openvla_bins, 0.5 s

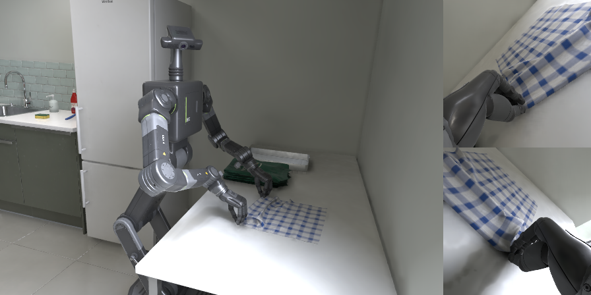R 73 297 1326, 11 97 23, 96 -4 -26, 0, tips 16 36 125, 20 51 126, 4 48 126, -13 47 122, -28 49 109. L 208 234 1577, 9 98 18, -84 -2 54, 0, tips 15 -37 126, 21 -50 125, 4 -48 126, -13 -47 122, -28 -49 110. Base. Camera 1450, 4 -96 -26

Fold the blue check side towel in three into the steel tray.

127 114 125 128 128 128 0 128 128 128 128 128 128 128 128 128 128 128 128 128 128 128 125 115 125 127 127 127 0 127 126 128 127 130 128 128 129 128 128 128 128 128 128 128 128 128 128
